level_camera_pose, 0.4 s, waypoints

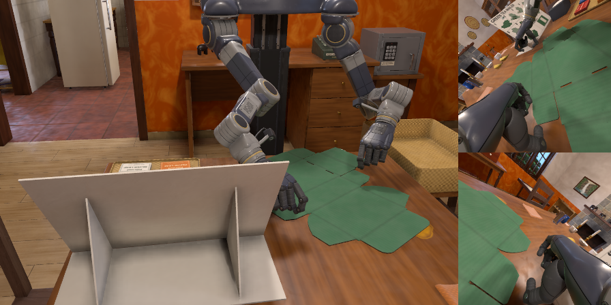R 132 510 745, 19 96 -20, 67 -28 -69, 30, tips 16 16 107, 16 78 107, 6 43 74, -10 40 66, -22 39 60. L 397 516 984, -8 99 -11, 61 14 78, 30, tips 16 -16 107, 16 -78 107, 6 -44 74, -10 -40 66, -21 -39 60. Base. Camera 1304, 0 43 90, 100 0 0
R533627436519596480567472431030t500500500i500500500m500500500r500500500l500500500 L599629496492599489561514578030t500500500i500500500m500500500r500500500l500500500 B500500500

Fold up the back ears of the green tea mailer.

R533630436519596480567472431030i500499500r500500499l501500500 L599632496492599489561514578029t500499500i500501500m500500499
